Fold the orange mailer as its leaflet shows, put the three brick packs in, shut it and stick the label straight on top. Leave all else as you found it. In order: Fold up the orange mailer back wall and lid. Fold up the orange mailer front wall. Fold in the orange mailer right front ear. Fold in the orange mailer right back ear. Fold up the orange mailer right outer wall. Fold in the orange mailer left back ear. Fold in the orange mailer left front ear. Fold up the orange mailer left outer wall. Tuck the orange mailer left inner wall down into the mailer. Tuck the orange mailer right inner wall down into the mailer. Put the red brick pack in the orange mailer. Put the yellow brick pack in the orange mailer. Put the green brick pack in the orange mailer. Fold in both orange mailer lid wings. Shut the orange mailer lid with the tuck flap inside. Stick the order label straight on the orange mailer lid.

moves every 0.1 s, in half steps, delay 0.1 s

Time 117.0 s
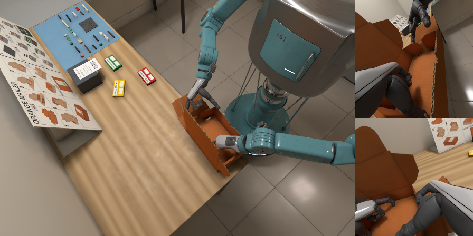C563 R523701354540553425409534476072t515488623i521542563m504607625e536687465 L538718323497600500597503476073t514515621i521458563m505395624e632660301

R514504444m500499500
R501504456
R495504474
R496502494
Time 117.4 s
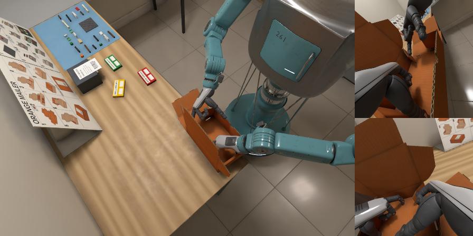C563 R526702345540553425409535476072t515488623i521542563m504607625e538688457 L538718323497600500597503476073t514515621i521458563m505395624e632660301

R495502528e493496534
R490502556e490492562
R480502565e488486570
R478502559e490484566
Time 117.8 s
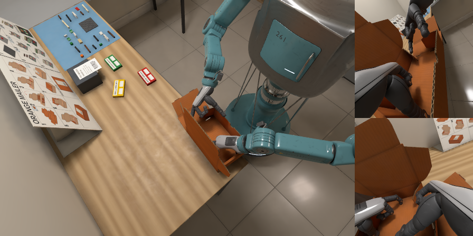C563 R525702350540553425409534476071t515488623i521542563m504606625e537688462 L538718323497600500597503476073t514515621i521458563m505395624e632660301

R506506558e506490564
R540508557e524500563
R557504548e532504553
R551500534
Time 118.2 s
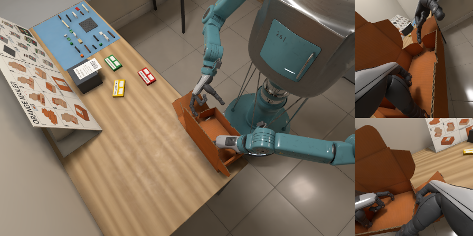C563 R529702365540553425409534476071t515488623i521542563m504606625e540686479 L538718323497600500597503476073t514515621i521458563m505395624e632660301

R528502517
R508504504
hold
hold
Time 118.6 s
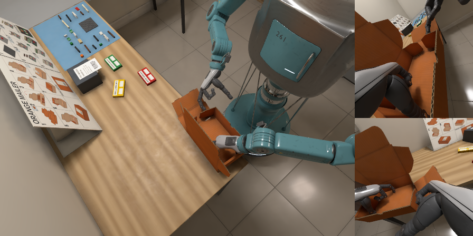C563 R534702369540553425409534476071t515488623i521542563m504606625e542686481 L538718323497600500597503476073t514515621i521458563m505395624e632660301

hold
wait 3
R507502468500496500500
R520502443502490498500
R536500445504480498500
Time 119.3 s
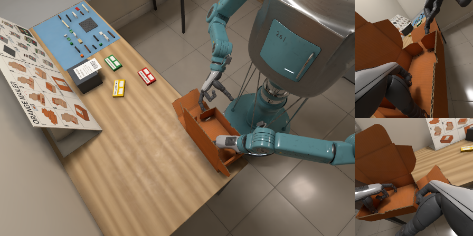C563 R537702363543553427410535473071t515488623i521542563m504606625e542688475 L538718323497600500597503476073t514515621i521458563m505395624e632660301

R547500463504474498500
R547502481502478498500
R540502495502488498500
R522502501502494498500
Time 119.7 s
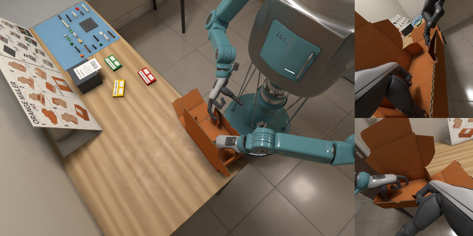C563 R546702359553554435415536461072t515488623i521542563m504607625e540688470 L538718323497600500597503476073t514515621i521458563m505395624e632660301

R502502500500500498500
R470502497498508500500e492496504
R446502500498516502500e492494510
R437502522498522502500e503494530
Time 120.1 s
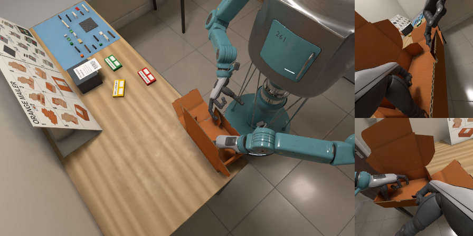C563 R544702359551554433414536464072t515488623i521542563m504607625e540689470 L538718323497600500597503476073t514515621i521458563m505395624e632660301

R443504538496526500500e513494544
R441504522496518500500
R436504494500508500500
R429500470
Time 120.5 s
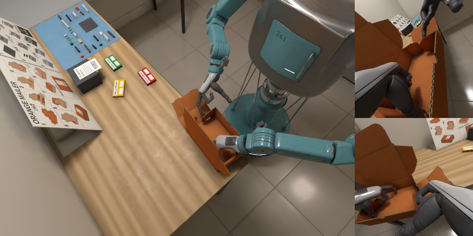C563 R531702364541553425410535475072t515488623i521542563m504606625e541687477 L538718323497600500597503476073t514515621i521458563m505395624e632660301

R433498458500502500500
R467498455500504500500
R503498452500508500500
R524498445498516498500
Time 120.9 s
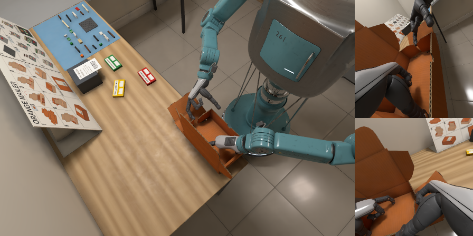C563 R522702355538553424409536479069t515488623i521542563m503601626e537687466 L538718323497600500597503477075t515515621i521458563m503391624e632660301

R526498437496526496500e548530427
R514500434498530496500e548524421 L512538500
R504502436498528496500e532510425
R492504448498522496500e516500440
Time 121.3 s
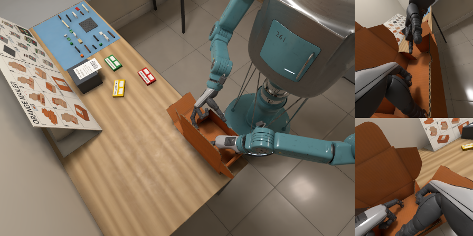C563 R525701342524551417408538496071t515488623i521542563m504606625e545692451 L538718323497600500597503477076t515515621i521458563m503390623e631660301

R487504460500514498500
R491504478
R496502494500500500500 L512538498
R505500522500492500500
